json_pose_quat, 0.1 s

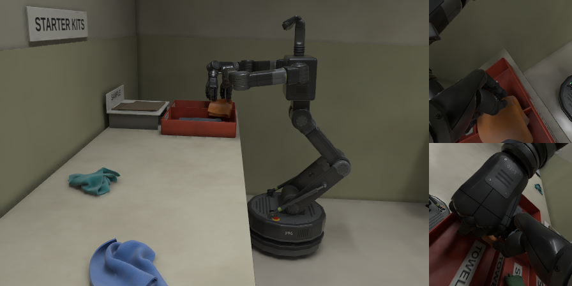R 515 -78 141, 0 0 -100, -6 100 0, 5, tips 17 33 125, 25 53 126, 5 52 126, -12 47 121, -28 49 110. L 423 -85 140, 0 1 -100, -7 100 1, 2, tips 13 -31 125, 24 -46 124, 5 -51 126, -13 -48 122, -27 -49 109. Base. Camera 308 2412 602, 7 -95 -29, -100 -9 4
{"right": {"position": [0.515, -0.078, 0.141], "rotation": [0.002, 0.032, -0.999, 0.001], "gripper": 0.005, "thumb": [0.017, 0.033, 0.125], "index": [0.025, 0.053, 0.126], "middle": [0.005, 0.052, 0.126], "ring": [-0.012, 0.047, 0.121], "little": [-0.028, 0.049, 0.110]}, "left": {"position": [0.423, -0.085, 0.140], "rotation": [0.002, 0.033, -0.999, -0.004], "gripper": 0.002, "thumb": [0.013, -0.031, 0.125], "index": [0.024, -0.046, 0.124], "middle": [0.005, -0.051, 0.126], "ring": [-0.013, -0.048, 0.122], "little": [-0.027, -0.049, 0.109]}, "base": [0.000, 0.000, 0.000]}

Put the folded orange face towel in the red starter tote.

{"right": {"position": [0.517, -0.098, 0.124], "rotation": [0.002, 0.032, -0.999, 0.002], "gripper": 0.000, "thumb": [0.017, 0.056, 0.116], "index": [0.020, 0.037, 0.120], "middle": [0.005, 0.046, 0.122]}, "left": {"position": [0.424, -0.104, 0.123], "rotation": [0.001, 0.034, -0.999, -0.002], "gripper": 0.000, "thumb": [0.017, -0.056, 0.116], "index": [0.020, -0.036, 0.120], "middle": [0.005, -0.042, 0.122], "ring": [-0.013, -0.047, 0.121]}}
